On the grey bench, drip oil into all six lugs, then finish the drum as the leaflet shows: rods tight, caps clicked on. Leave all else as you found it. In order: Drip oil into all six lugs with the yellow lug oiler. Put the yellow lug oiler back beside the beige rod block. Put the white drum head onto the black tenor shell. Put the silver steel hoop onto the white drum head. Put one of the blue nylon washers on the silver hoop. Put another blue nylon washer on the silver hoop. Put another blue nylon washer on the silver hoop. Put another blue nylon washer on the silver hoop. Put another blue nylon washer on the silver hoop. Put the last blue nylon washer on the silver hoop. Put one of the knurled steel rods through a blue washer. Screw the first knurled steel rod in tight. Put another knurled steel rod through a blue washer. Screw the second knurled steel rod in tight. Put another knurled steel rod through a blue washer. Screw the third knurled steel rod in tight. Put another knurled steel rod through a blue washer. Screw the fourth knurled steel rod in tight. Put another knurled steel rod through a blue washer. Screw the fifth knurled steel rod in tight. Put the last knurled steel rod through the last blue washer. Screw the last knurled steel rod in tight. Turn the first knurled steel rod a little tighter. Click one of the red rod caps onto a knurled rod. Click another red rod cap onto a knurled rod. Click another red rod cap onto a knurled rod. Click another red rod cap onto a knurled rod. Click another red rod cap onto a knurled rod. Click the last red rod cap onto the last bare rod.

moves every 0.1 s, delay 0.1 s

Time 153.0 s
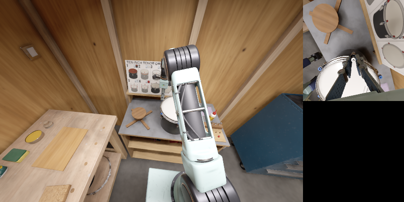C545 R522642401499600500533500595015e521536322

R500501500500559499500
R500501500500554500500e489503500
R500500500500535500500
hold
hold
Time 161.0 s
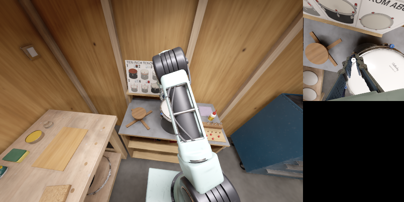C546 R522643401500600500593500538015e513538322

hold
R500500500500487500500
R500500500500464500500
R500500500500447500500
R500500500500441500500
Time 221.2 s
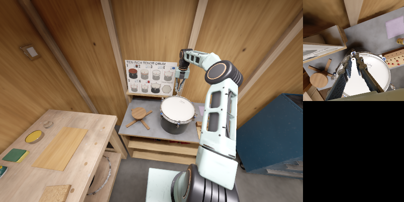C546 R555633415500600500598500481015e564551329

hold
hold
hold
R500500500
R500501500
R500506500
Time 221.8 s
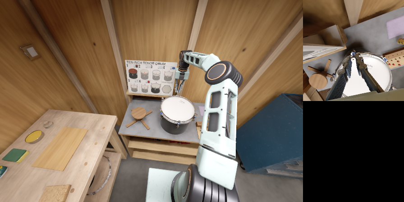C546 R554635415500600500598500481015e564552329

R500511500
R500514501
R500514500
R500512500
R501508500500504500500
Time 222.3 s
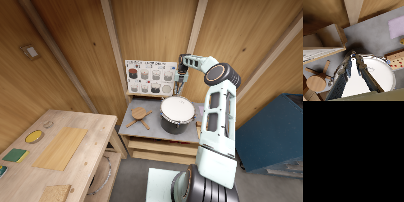C546 R554641415500600500598500481015e565554330

R500504500500524500500e500502501
R500503500500545500500
R500503501500556500500
R499503501500559500500
R500503501500559500500
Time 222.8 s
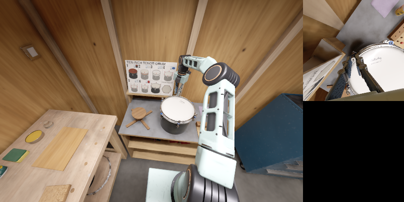C545 R555642416500600500573500432015e563554330

R500503501500559500500
R500503501500558500500
R500503501500558500500
R500503501500558500500
R500503501500558500500
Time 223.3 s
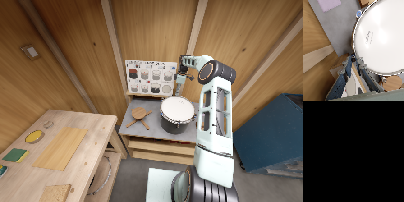C545 R555642416499600501463500407015e558551331

R500503501500558500500
R500503501499559500500
R500503501499559500500
R500503500500558500500
R500503500500558499500
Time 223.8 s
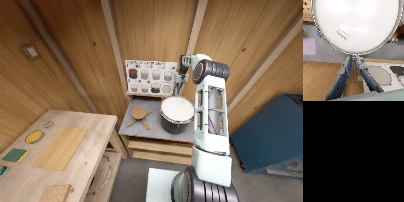C545 R555642416499600500401499488015e552550332

R500503500500559500500
R500503500500559500500e492499501
R500503500500559500500
R500503500500558500500
R500503500500559500500
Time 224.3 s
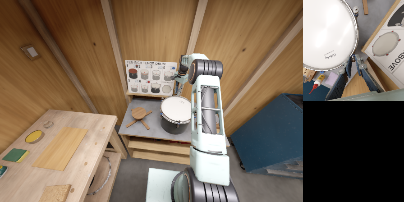C545 R555642416499600501443499582015e547548332

R500503500500559500500
R500503500500555500500
R500502500500534500500
R500502500499513500500
hold
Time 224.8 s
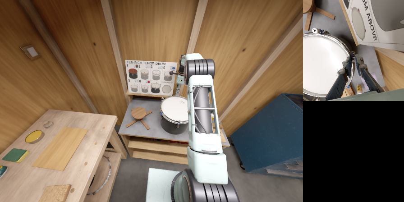C545 R555642416499600501523499597015e541548332

hold
R500502500500500500510
R500502500500500500508
hold
R500500500
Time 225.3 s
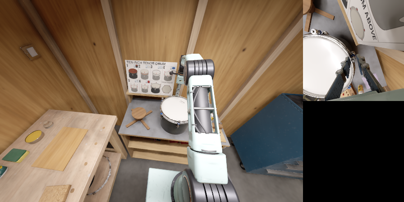C546 R555643415499600500525500597023e541549332

R500500500500496500500
R500500500500476500500
R499500499500454500500
R499500499500444500500
R500499500500443500500
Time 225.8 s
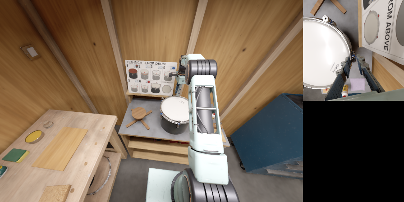C546 R555643415500600500490500599023e543549332

R500499500500442500500
R500499500500442500500
R500500500500442500500
R500500500500442500500
R500500500500442500500
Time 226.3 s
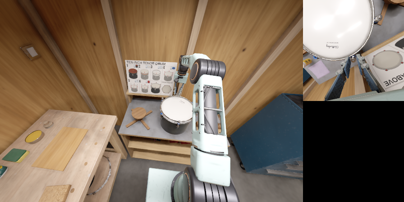C546 R554642415500600500407500538023e548548331

R500500500500442500500
R500500500500443500500
R500500500499442500500
R500500500499442500500e514506500
R500500500500443500500
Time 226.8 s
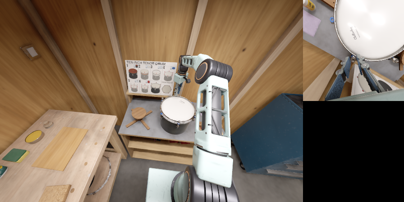C546 R554642415500600500431500428023e554549331

R501499500500443500500
R500499500500442500500
R500500500500442500500
R500501500500442501500
R500500500500442500500
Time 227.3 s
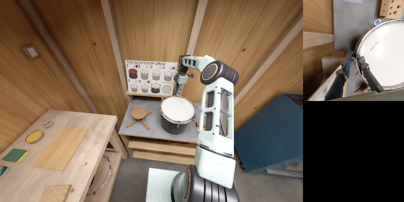C546 R555642415500600500531500405023e560552330

R500500500500441500500
R499500500500441500500
R500500501500447500485
R500500500500467500500
R500499500500488500500
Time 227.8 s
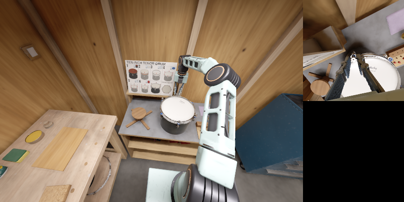C546 R555642415500600500596500471022e565554330

hold
R500500500500504500500
R500500500500524500500
R500500500500546500500
R500500499500557500500
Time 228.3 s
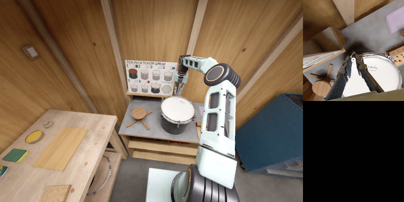C546 R555642416500600500595500467015e565554330

R500500499500558500500e493496500
R500500499500558500500
R500500500500558500500
R500500499499557500500
R500500499499557500500
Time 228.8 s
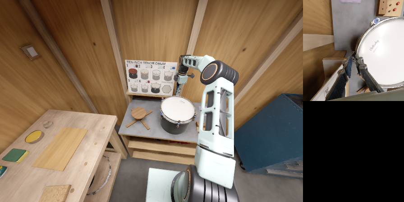C546 R555642415500600501506501400015e560551330

R500500499500559500500
R500500499500558499500
R500500499499558500500
R500500499499558500500
R500500499499558500500
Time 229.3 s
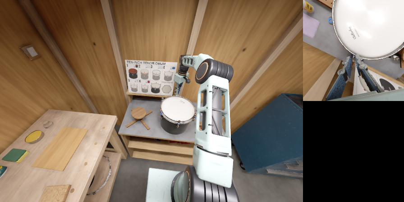C546 R555642415499600501415500448015e554549330

R500500499500559500500
R500500499500557499500
R500500499499558500500e492500502
R500500499499558500500
R500500499500557500500
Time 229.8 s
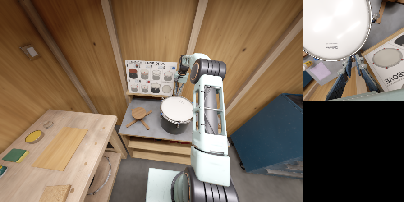C546 R555642415499600500414499552015e549548331

R500500499500558499500
R500500499499558500500
R500500499500558500500
R500500499500553499500
R500500499500534499500
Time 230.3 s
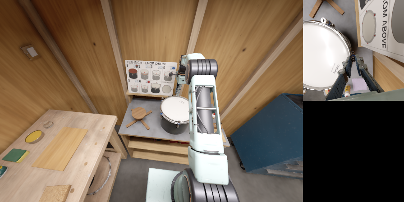C546 R555642415499600501505499600015e543548332

hold
hold
hold
R500500499499499500510
R500500499499499500508
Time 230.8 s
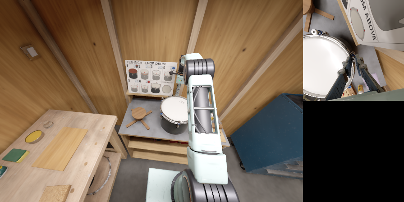C546 R555642415500600501525499597015e541548332

R500500500
hold
R500500500500487500500
R500500500500464500500
R500500500500448500500
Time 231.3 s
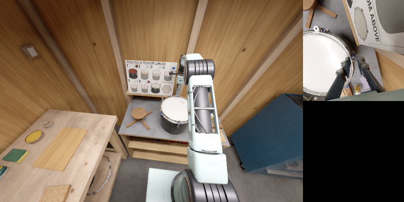C546 R555642415500600500511500599023e541549332

R500500500500442501500
R499500500500442501500
R500500500500442500500
R500500500500442500500
R500500501500441500500
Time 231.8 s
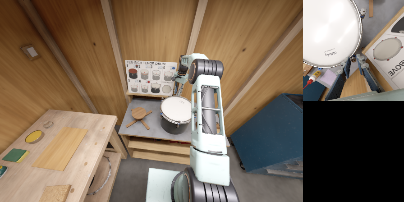C546 R554642415500600500425500566023e547548331

R501500500500442500500
R500500500500442500500
R500500500500442500500
R499500500500442500500e514504500
R500500500499442500500
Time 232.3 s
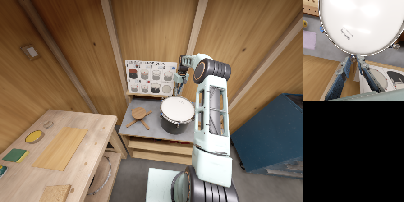C546 R555642415500600501411500454023e553549331

R501500500500442500500
R500500500500441500500
R499500500500441500500
R500500500500442500500
R500501500500443500500
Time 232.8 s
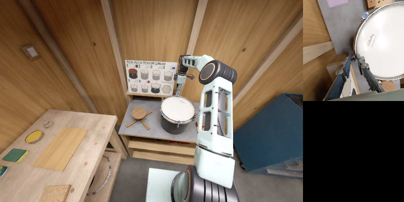C545 R554642415500600500489500401023e559551330

R500500500500443500500
R499500500500442500500
R500500500500442500500
R500500500499442500500
R501500500499455500485
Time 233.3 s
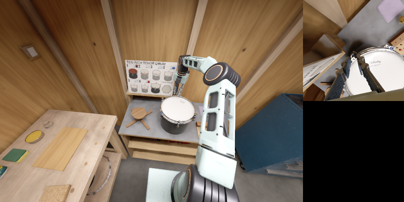C546 R554642415500600501582500443023e564553330

R500500500500478500500
hold
hold
hold
hold
R500500500500513500500
